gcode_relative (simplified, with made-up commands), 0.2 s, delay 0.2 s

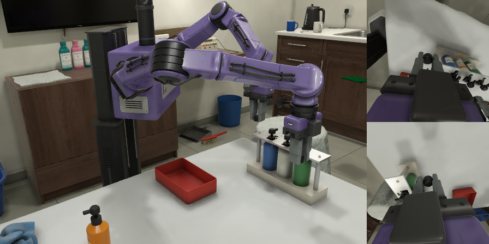R 593 -359 171, 1 0 -100, -67 -74 -1, 25. L 470 -56 170, 1 -1 -100, 84 -54 1, 24. Base. Camera 496 -1214 594, -24 90 -36, 97 24 -3

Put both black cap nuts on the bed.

T1 G91 G1 X0.3 Y-0.6 Z-53.1 A0.0 B0.0 C0.0 S0.2
T2 G91 G1 X-1.4 Y0.3 Z-51.0 A0.1 B-0.3 C-4.7 S0.0
